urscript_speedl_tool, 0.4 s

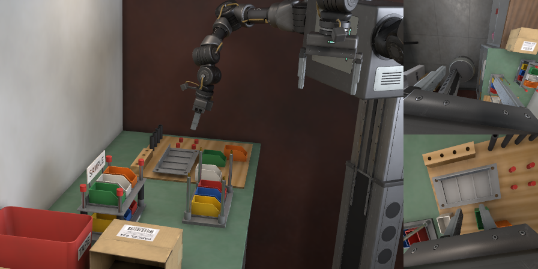R 1 663 2041, -23 97 3, 12 0 99, 38. L 307 293 1240, 0 100 0, -95 0 32, 110. Base. Camera 840, 1 33 95, 100 -4 0

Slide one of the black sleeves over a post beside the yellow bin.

speedl(in_tool([0.121, 0.192, 0.085, -0.09, 0.10, 0.35]), a=5) # right
rq_move(167) # right
speedl(in_tool([0.000, 0.000, 0.000, 0.00, 0.00, 0.00]), a=5) # left
rq_move(0) # left
set_base([0.000, 0.000, 0.000])
